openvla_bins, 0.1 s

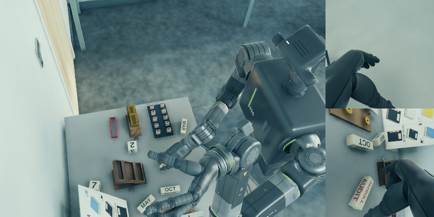R 29 219 1415, -44 25 86, -58 65 -48, 68, tips 15 -10 124, 15 102 125, 6 44 74, -10 41 66, -22 39 59. L -20 141 634, -99 -9 -11, 0 -77 63, 96, tips 15 12 123, 21 -106 124, 4 -106 125, -13 -107 122, -28 -104 102. Base. Camera 1354, 3 -56 -82

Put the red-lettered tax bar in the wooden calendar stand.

127 127 128 119 138 122 179 128 128 128 128 128 128 128 128 128 128 128 128 128 128 128 128 128 128 128 128 128 255 128 128 128 128 128 128 128 128 128 128 128 128 128 128 128 128 128 128
